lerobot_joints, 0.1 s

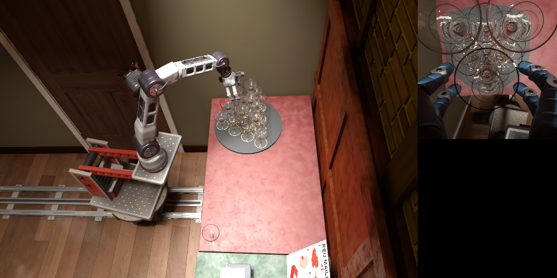R joints -47 16 91 -9 61 128, 736 396 334, 25 5 -97, 21 -98 0, 93, tips 19 -57 147, 18 52 147, -18 50 147, -18 -52 147. Torso joints 312. Base. Camera 1168 -876 1852, -27 50 -82, 95 28 -13
{"j1.pos": -46.6, "j2.pos": 16.1, "j3.pos": 91.0, "j4.pos": -9.5, "j5.pos": 61.0, "j6.pos": 128.0, "grip.pos": 74, "thumb_x.pos": 18.8, "thumb_y.pos": -56.6, "thumb_z.pos": 146.8, "index_x.pos": 18.4, "index_y.pos": 52.4, "index_z.pos": 146.8, "middle_x.pos": -18.4, "middle_y.pos": 50.4, "middle_z.pos": 146.9, "ring_x.pos": -18.4, "ring_y.pos": -51.9, "ring_z.pos": 147.1, "t1.pos": 312.2, "forward.pos": 0.0, "left.pos": 0.0, "turn_left.pos": 0.0}

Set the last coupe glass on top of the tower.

{"j1.pos": -46.6, "j2.pos": 15.9, "j3.pos": 90.3, "j4.pos": -9.4, "j5.pos": 61.8, "j6.pos": 127.9, "grip.pos": 88, "thumb_x.pos": 18.8, "thumb_y.pos": -66.6, "thumb_z.pos": 146.8, "index_x.pos": 18.4, "index_y.pos": 63.4, "index_z.pos": 146.8, "middle_x.pos": -18.4, "middle_y.pos": 63.4, "middle_z.pos": 146.9, "ring_x.pos": -18.4, "ring_y.pos": -64.0, "ring_z.pos": 147.0, "t1.pos": 312.2, "forward.pos": 0.0, "left.pos": -0.1, "turn_left.pos": 0.0}
